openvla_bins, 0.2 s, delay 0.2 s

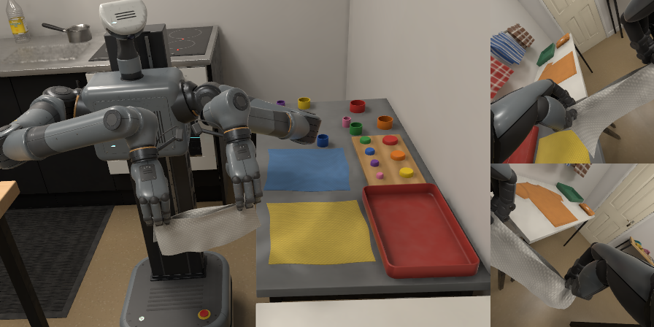R -186 125 1092, 6 85 52, 24 49 -84, 0, tips 17 39 122, 24 50 125, 6 48 125, -13 47 121. L -9 85 1130, 7 85 52, -25 -49 83, 0, tips 20 -52 118, 25 -65 126, 6 -63 123, -14 -58 121. Base. Camera 829, -7 -86 -51

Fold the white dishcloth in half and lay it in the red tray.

128 128 128 128 128 128 0 128 128 128 128 128 128 128 128 128 128 128 128 128 128 128 128 128 128 0 128 128 128 128 128 128 128 128 128 128 128 128 176 128 128
